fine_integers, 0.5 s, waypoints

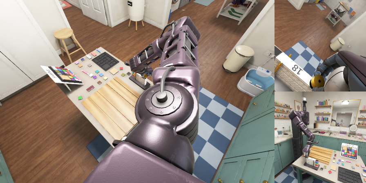R 269 -568 97, 0 0 -100, -28 -96 0, 16, tips 8 25 104, 20 53 105, 5 54 105, -8 34 53, -17 33 48. Base. Head -64 56. Camera 82 -66 706, 24 -50 -83, -90 -44 0
26916,-56752,9665,-31055,4432,-22,1637,833,2456,10389,1973,5304,10537,547,5403,10466,-835,3396,5329,-1748,3283,4802,0,0,0,-11206,9761

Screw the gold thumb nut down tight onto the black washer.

26917,-56811,9667,-28829,12428,51,21,1973,5632,8924,1714,3704,9906,443,3944,9808,-826,3385,4996,-1735,3286,4512,3,12,-5,-11189,9757
